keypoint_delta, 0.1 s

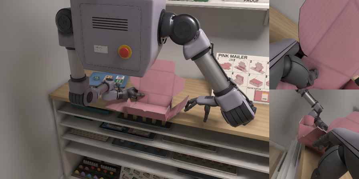R 332 672 1074, -31 93 17, -82 -36 44, 96, tips 16 -12 123, 25 101 126, 5 102 125, -16 107 121, -39 99 105. L 61 677 1295, 93 20 -30, -31 0 -95, 2, tips 17 -49 119, 22 -67 125, 5 -65 124, -12 -62 122, -31 -62 110. Base. Camera 1593, 0 44 90, 100 -1 0

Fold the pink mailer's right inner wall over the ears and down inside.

R500500499500501499500501499t500500500i500504499m500502500r500500500l499504498 L499506496501502504499503495t498475484i498527489m500509496r500505498l500500500 B500500500
